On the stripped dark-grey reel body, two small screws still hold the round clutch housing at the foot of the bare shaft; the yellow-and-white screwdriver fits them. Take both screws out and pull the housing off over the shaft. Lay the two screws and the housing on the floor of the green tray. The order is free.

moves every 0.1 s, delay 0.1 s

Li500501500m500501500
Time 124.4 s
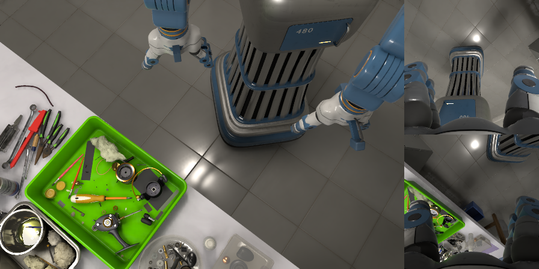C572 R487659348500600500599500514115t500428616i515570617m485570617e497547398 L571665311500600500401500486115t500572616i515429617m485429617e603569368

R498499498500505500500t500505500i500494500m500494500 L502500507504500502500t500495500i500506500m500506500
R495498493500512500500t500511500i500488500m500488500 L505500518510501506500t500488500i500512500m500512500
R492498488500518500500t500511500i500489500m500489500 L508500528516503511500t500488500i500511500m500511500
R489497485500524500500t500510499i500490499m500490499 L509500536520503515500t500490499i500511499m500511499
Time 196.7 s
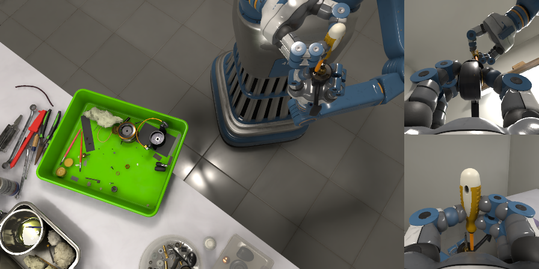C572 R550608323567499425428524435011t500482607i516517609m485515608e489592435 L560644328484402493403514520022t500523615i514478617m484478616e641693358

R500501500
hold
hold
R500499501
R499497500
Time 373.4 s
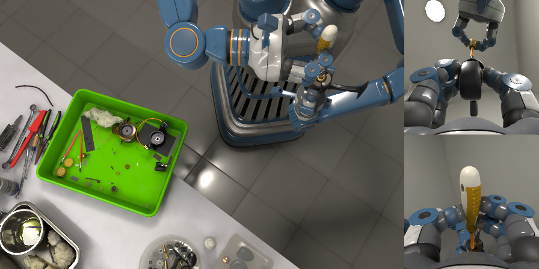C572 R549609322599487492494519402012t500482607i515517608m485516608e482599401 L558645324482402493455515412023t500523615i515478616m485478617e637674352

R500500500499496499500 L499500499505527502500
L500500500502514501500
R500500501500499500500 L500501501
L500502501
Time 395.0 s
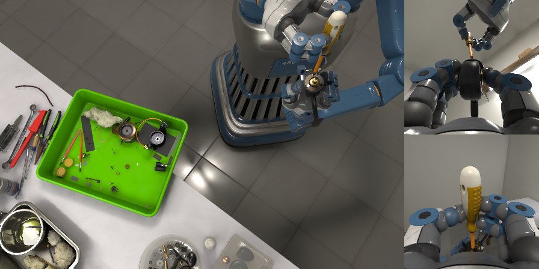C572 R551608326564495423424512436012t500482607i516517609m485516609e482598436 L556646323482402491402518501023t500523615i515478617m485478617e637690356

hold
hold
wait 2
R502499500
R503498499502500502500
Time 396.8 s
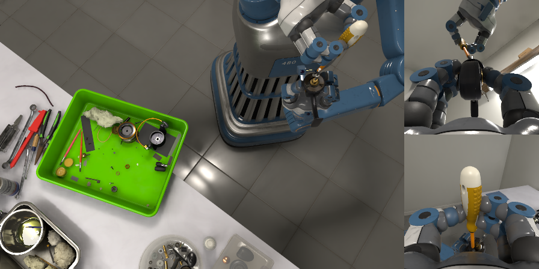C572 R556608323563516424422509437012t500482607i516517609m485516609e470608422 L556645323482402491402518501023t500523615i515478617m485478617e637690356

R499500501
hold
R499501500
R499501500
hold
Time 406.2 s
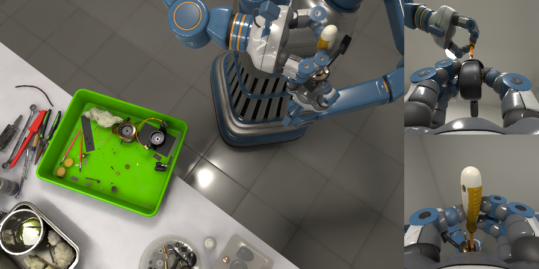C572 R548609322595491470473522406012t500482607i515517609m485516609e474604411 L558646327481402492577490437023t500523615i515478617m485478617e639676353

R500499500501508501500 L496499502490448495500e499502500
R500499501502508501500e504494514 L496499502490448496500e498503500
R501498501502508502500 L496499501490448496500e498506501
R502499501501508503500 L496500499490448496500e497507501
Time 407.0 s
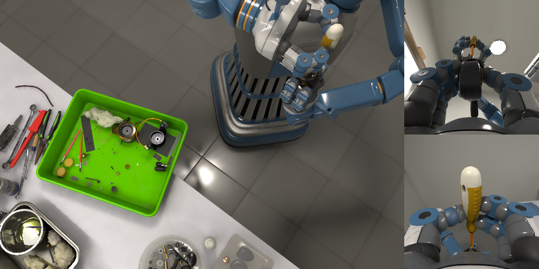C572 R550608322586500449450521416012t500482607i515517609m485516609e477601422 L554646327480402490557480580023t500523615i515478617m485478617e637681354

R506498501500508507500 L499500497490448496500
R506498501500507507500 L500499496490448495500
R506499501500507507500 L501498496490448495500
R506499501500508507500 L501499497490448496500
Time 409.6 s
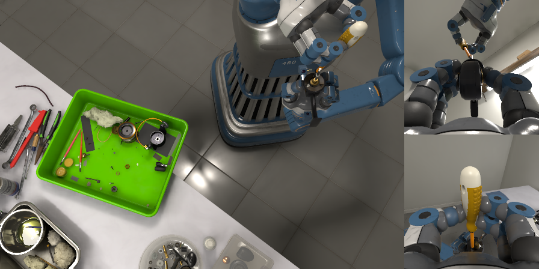C572 R556608323564517425423507436012t500482607i515517609m485516609e485594432 L556646323482402491402517505023t500523615i515478617m485478617e637691357

Lt500484491i493513493m509512494
hold
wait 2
R501499502
hold
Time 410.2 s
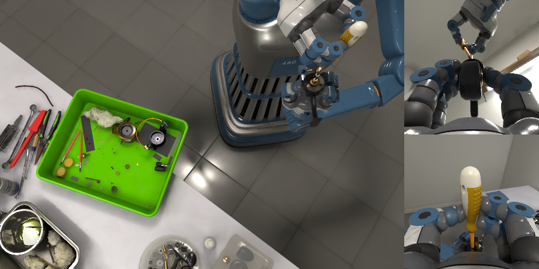C572 R556608323564517425423507436012t500482607i515517609m485516609e485594432 L556646323482402491402517505023t500523615i515478617m485478617e637691357

R500500501
hold
R501500500
hold
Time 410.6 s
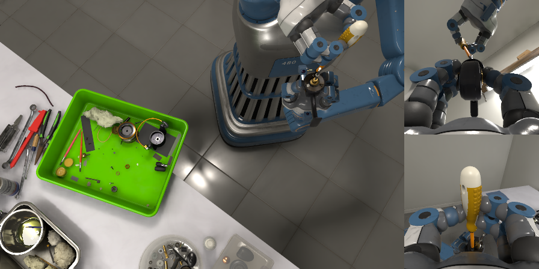C572 R556608323564517425423507436012t500482607i515517609m485516609e485594433 L556646323482402491402517505023t500523615i515478617m485478617e637691357

R501500500
hold
hold
hold
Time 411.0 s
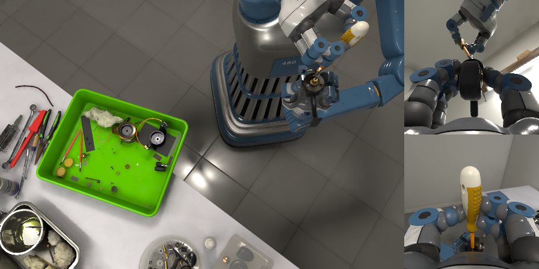C572 R556608323564517425423507436012t500482607i516517609m485516609e485594432 L556646323482402491402517505023t500523615i515478617m485478617e637691357

R499500500
hold
R499500501
hold
hold
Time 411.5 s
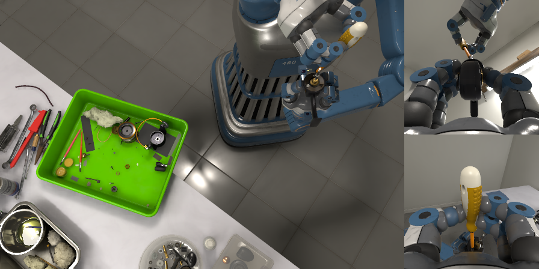C572 R556608323564517425423507436012t500482607i515517609m485516609e485594432 L556646323482402491402517505023t500523615i515478617m485478617e637691357

hold
R498500500500501498500
R495500500500501496500
R492500500500500493500
R490501500500500490500
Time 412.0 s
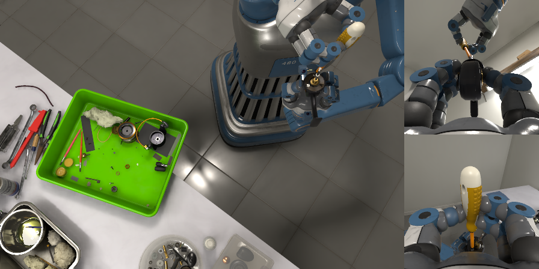C572 R555608323564515424423509437012t500482607i515517609m485516609e482596432 L556646323482402491402517505023t500523615i515478617m485478617e637691357

R488502499500501489500
R488502499501501489500
R492502500501501491500
R495502501501501494500 L500498501500501501500
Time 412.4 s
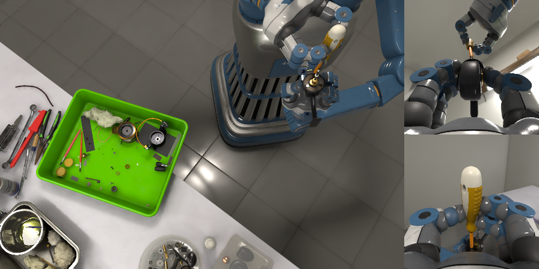C572 R550609322565505424425522438012t500482607i515517609m485516609e469609426 L556646323482402491402518505023t500523615i515478617m485478617e637691357

R497501500500499497500 L499498501501507501500
R499501500499497499500 L499498501502514501500
R500500501499496500500 L498498501504525502500
R500500501499495500500 L497499501507536503500
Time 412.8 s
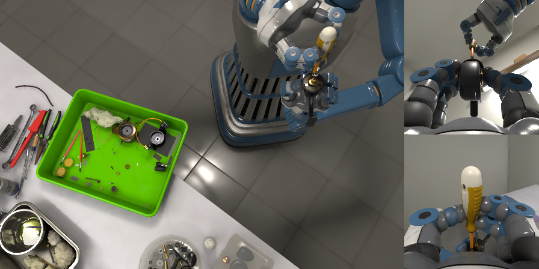C572 R548610322566501425428527437012t500482607i515517609m485516609e465615424 L556646323482402491403516516022t500523615i515478617m485478617e637690356

R500500500498493500500 L497498502509545504500
R500500500498492500500 L497498503510551505500
R500500500498492500500 L497498503510554505500
R500500501498492500500 L498498504510554505500
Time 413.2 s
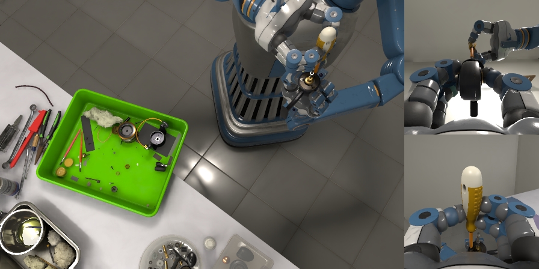C572 R548610322573499432434527430012t500482607i515517609m485516609e466613424 L554646324482402490433505574022t500523615i515478617m485477617e636687355

R500500501498491500500 L499498505510553505500
R500500500498491499500 L499498505510553505500
R501500500498492499500 L500498504510554504500
R500500501498492500500 L501497504510554504500
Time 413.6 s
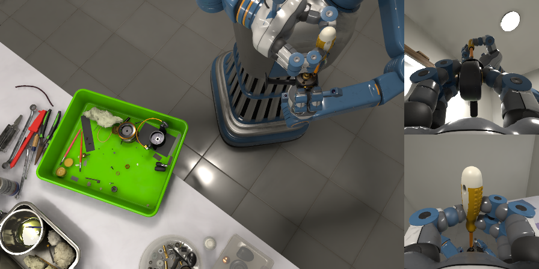C572 R548610322581497442444526421012t500482607i515517609m485516609e466613421 L554646326481402490508488599022t500523615i515478616m485477617e636684354

R500500501498491500500 L503497504510553505500
R500500501498491500500 L503497504510553505500
R500500500498492500500 L503497502510554505500
R500500500498492499500i500490494 L504497502510554505500
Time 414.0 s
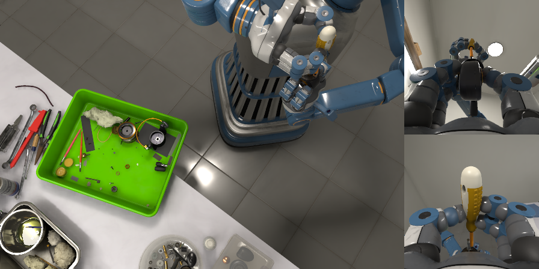C572 R548610322588495452455524414012t500482607i515517609m485516609e466612418 L555646327480402491578479559022t500523615i515478616m485477617e638680353

R501500501498492499500 L504497502510554504500
R500500501498492500500 L503498500510554504500
R500500501498491500500 L504498499510553505500
R500500500498491500500 L504497498510553505500
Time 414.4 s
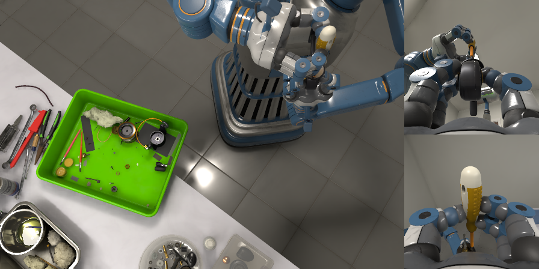C572 R548610322593492463466522409012t500482607i515517609m485516609e466613413 L556645327480402492596482479022t500523615i516478616m485477617e639677353

R500500500499492499500 L503498498510554504500
R500500501499492499500 L502498498510554504500
R500500501498492499500 L501498497510554505500
R501500500498492499500 L501498496511553505500
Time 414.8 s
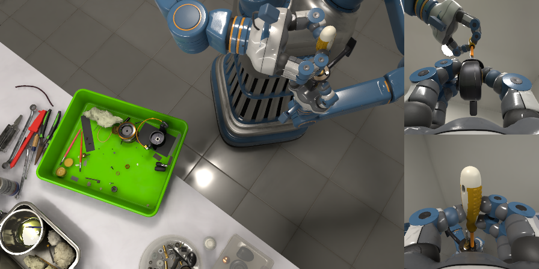C572 R548610322597491476478520405012t500482607i515517609m485516609e466615407 L558645326481402493551496414022t500523615i516478616m485477617e639675353

R500500500498492500500 L500499496510553504500
R500500501498492500500 L500499496510553505500
R500500501499492499500 L499499497510551504500
R500500500499493499500 L498499497508546504500
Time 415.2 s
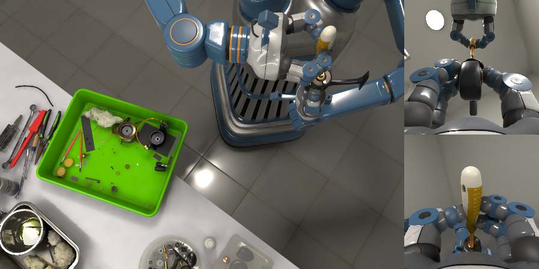C572 R548610322599489488490517402012t500482607i515517609m485516609e466617401 L558645324482402492472513405022t500523615i516478616m485477617e638674352

R501500500499494500500 L498498498507536504500
R501500501499496500500 L498498499505527502500
R500500501 L499499500503515501500
L500500501
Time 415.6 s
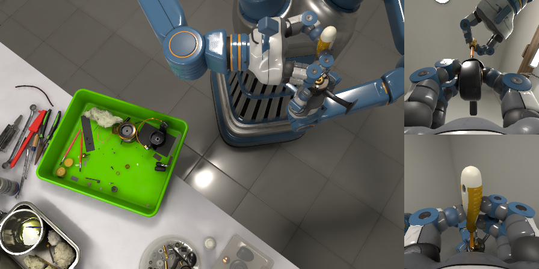C572 R548610322599488497499517401012t500482607i515517609m485516609e467619396 L557646323482402492425519437022t500523615i516478616m485477617e636673352

L501501501
L501502501
hold
L500501500
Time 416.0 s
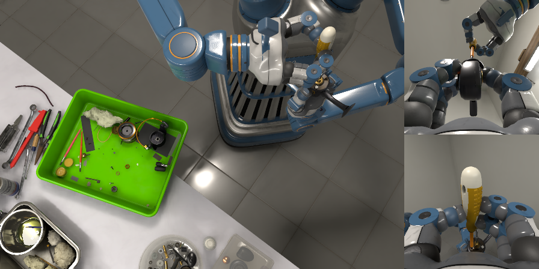C572 R548610322599489498500516401012t500482607i515517609m485516609e467619396 L558646324482402491422519440023t500523615i516478616m485477617e636674352

Li492512494m508513493
hold
hold
L500500501
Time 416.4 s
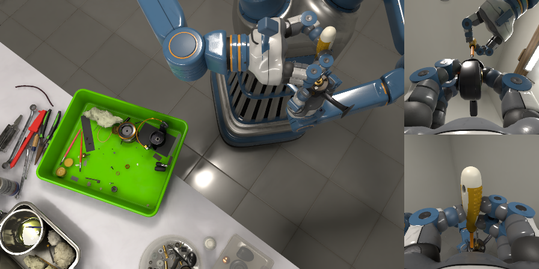C572 R548610322599488498499516401012t500482607i515517609m485516609e467619396 L558647323482402491422519440023t500523615i516478617m485477617e636674352

L500500501499498500500
R500499501500501500500 L501499501497489499500
R500499501500503500500 L501499502496478498500
R500499501501505500500e501492510 L502499503494466497500e503498500
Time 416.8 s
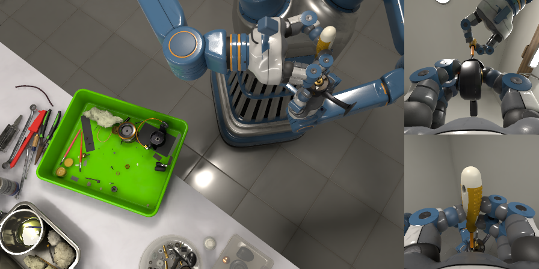C572 R548610322599488496498516401012t500482607i515517609m485516609e467619396 L558647324482402492430518431023t500523615i516478617m485477617e636674352

R500499501502507501500 L502498504492458496500
R500499500501508501500 L501498505490453496500
R501499501501508501500 L501498505490450496500
R500499501502507501500 L500498504490448495500
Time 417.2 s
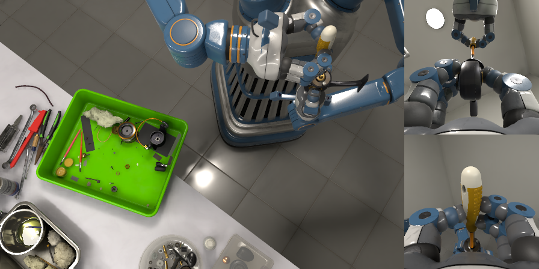C572 R548610322598490485487518402012t500482607i515517609m485516609e467615401 L559647325482402493488510401023t500523615i516478617m485477617e638674352

R500499501502507500500 L499498504490448495500
R500499500501508500500 L498499504490448496500
R500499500501508501500 L497499504490448496500
R500499501501508501500 L497499504490449495500
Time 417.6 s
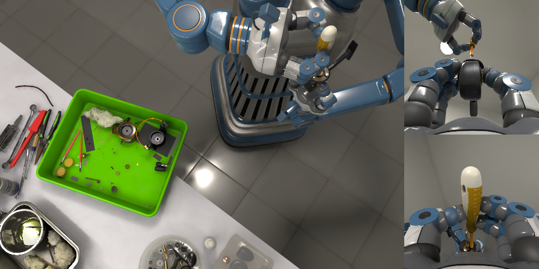C572 R548609322596491474476520405012t500482607i515517609m485516609e467613407 L558647327481402492563494423023t500523615i516478617m485477617e639676353

R500499501502508501500 L497499503490449495500
R500499501502508501500 L496499502490448496500
R500499500501508501500 L496500501490448496500
R501499500501508502500 L496500500491449496500e497504500
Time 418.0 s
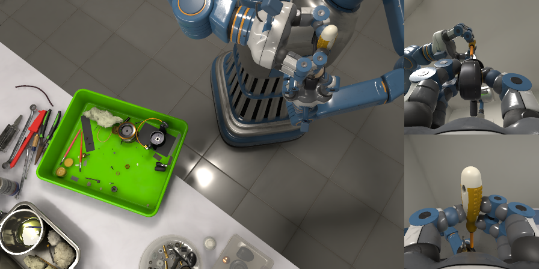C572 R548609322592493462464522409012t500482607i515517609m485516609e468611413 L556646328480402492598481492023t500523615i516478617m485477617e639679353

R502499501501508503500 L496500499491449496500
R503498501501507504500 L496499499490448495500
R504498501501507505500 L497499498490448495500
R506498501501508506500 L498500497490448496500
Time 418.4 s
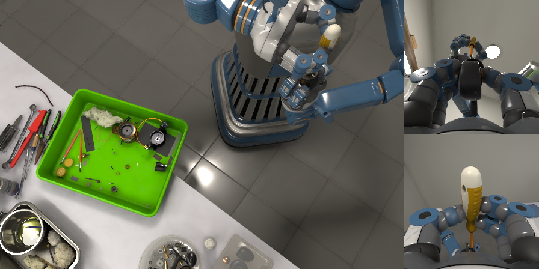C572 R549609322587499451453521414012t500482607i515517609m485516609e469608419 L555647327480402491572479566023t500523615i516478617m485477617e638681354

R506498501501508506500 L498500496490448496500
R506498501500507507500 L498499496490449495500
R507499501500507507500 L500499496490449495500
R507499501500508507500 L501499496490448496500
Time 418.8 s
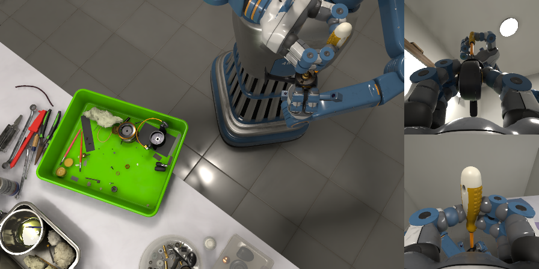C572 R552608323581508442441516421012t500482607i515517609m485516609e474603424 L554647325481402490502490599023t500523615i516478617m485477617e636685354

R506499501499508507500 L501498496490448496500
R505499501499507506500 L501497497490449496500
R505499501499507505500 L502498498491449496500
R504499501500507504500 L503498498491453496500
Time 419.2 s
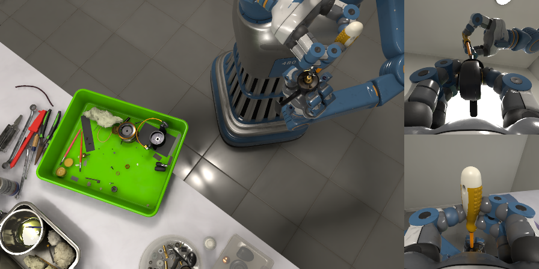C572 R555608323572515433431510428012t500482607i515517609m485516609e480598428 L554646324482402490431506572023t500523615i516478617m485477617e636688356

R503499501500507503500 L504498498492458496500
R501499500499505502500 L503498499494466497500
R500499500499504501500 L501498500495474498500i491513493m507514493
R499499501500503500500 L501499500496483498500
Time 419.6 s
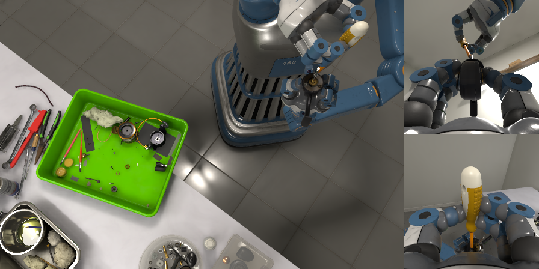C572 R556608323565517426425506435012t500482607i515517609m485516609e483595431 L556646323482402491403515520023t500523615i516478617m485477617e637692357

L501499500498490499500
R501499501 L501499501e500497499
L500499501500499500500
hold
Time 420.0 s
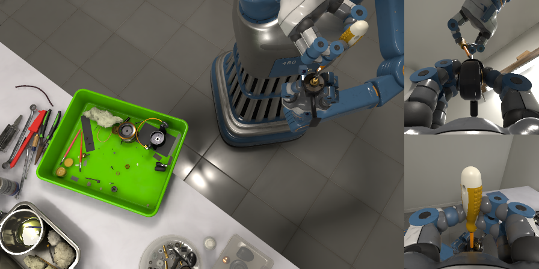C572 R556608323564517425423506436012t500482607i515517609m485516609e484595432 L556646323482402491402517507023t500523615i515478617m485477617e637692357

hold
R500500501
R500501501
hold
R500500501
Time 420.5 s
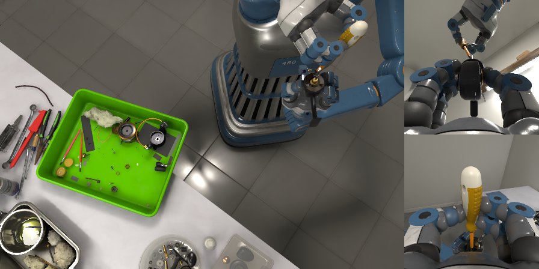C572 R556608323564517425423506436012t500482607i515517609m485516609e484595432 L556646323482402491402517506023t500523615i515478617m485477617e637692357

hold
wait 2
R501500500
hold
hold
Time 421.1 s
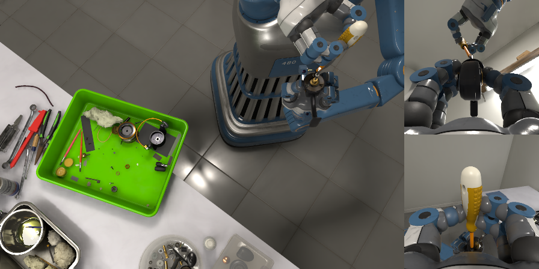C572 R556608323564517425423506436012t500482607i515517609m485516609e483595432 L556646323482402491402517507023t500523615i515478617m485477617e637692357

R500500500
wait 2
R499500500
hold
R499500501
R499500501
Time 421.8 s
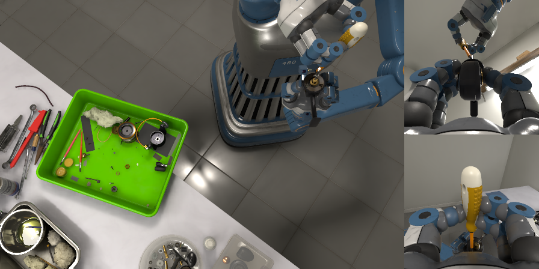C572 R556608323564517425423506436012t500482607i515517609m485516609e483595431 L556646323482402491402517507023t500523615i515478617m485477617e637692357

hold
L500499500
hold
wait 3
R501500500
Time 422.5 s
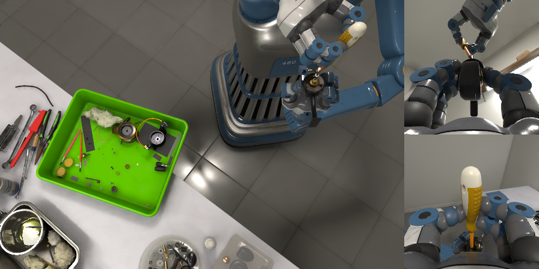C572 R555608323564517425423506436012t500482607i515517609m485516609e483595431 L556646323482402491402517507023t500523615i515478617m485477617e637692357

hold
R499500501500501499500
R497500501500501497500
R496500501500500496500
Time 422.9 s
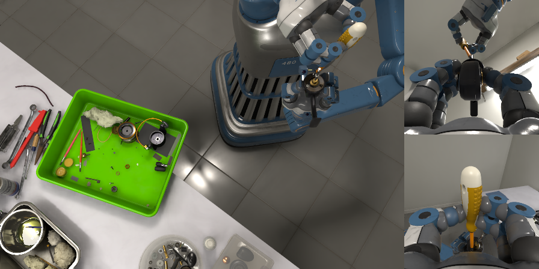C572 R555608323563516424423507437012t500482607i515517609m485516609e483596431 L556646323482402491402517507023t500523615i515478617m485477617e637692357

R497500500500500497500
hold
R500500501
hold
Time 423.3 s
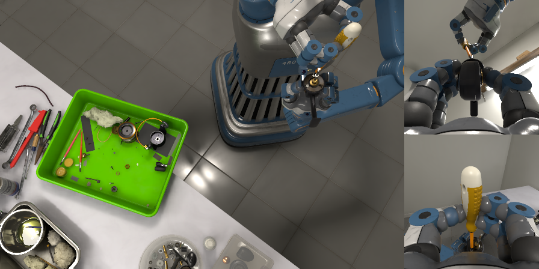C572 R554608323564514424423510437012t500482607i515517609m485516609e480598430 L556646323482402491402517507023t500523615i515478617m485477617e637692357

hold
R502499501500500501500
R503499501500499503500
R504499501500499504500
R504499500500500503500
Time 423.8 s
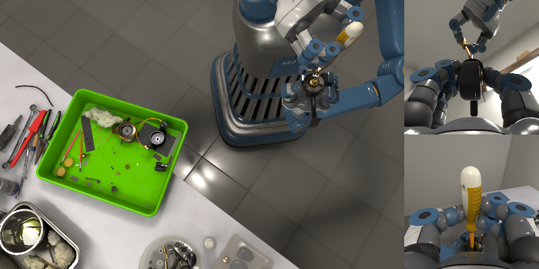C572 R555608323564515425423509437012t500482607i515517609m485516609e481597431 L556646323482402491402517507023t500523615i515478617m485477617e637692357

R503499500
hold
hold
hold
R499500501
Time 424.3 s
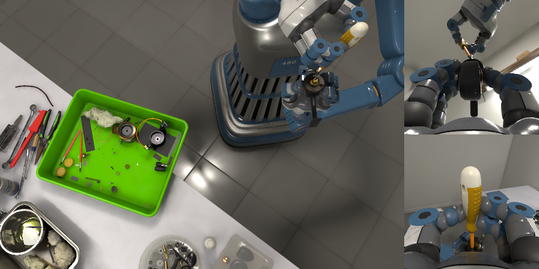C572 R556608323563517425423507437012t500482607i515517609m485516609e484595431 L556646323482402491402517507023t500523615i515478617m485477617e637692357

hold
hold
hold
R498500500500500498500i500491495m501492494
